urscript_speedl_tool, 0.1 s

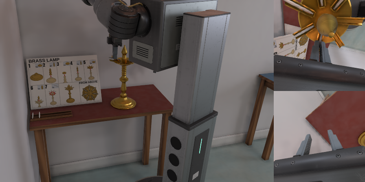R 150 630 1723, -15 95 28, -14 26 -96, 46. L -107 482 1494, -2 100 -1, 34 0 -94, 5. Base. Camera 1496, 2 42 91, 100 -4 0

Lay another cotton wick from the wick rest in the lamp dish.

speedl(in_tool([0.000, 0.000, 0.000, 0.00, 0.00, 0.00]), a=5) # right
rq_move(147) # right
speedl(in_tool([0.002, -0.001, 0.017, 0.00, 0.00, 0.00]), a=5) # left
rq_move(255) # left
set_base([0.000, 0.000, 0.00])
